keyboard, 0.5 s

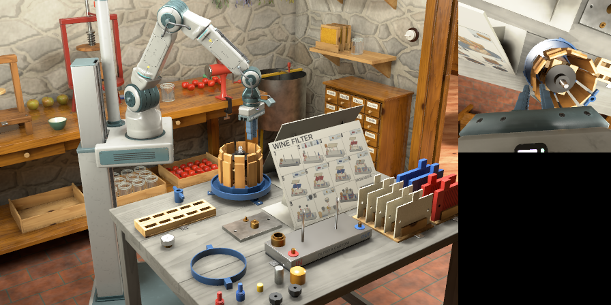R 70 677 1880, 0 100 0, -57 1 -82, 20. Base. Camera 882, -1 37 93, 100 2 0

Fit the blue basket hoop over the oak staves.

> a24 r20 s78 q34 z20
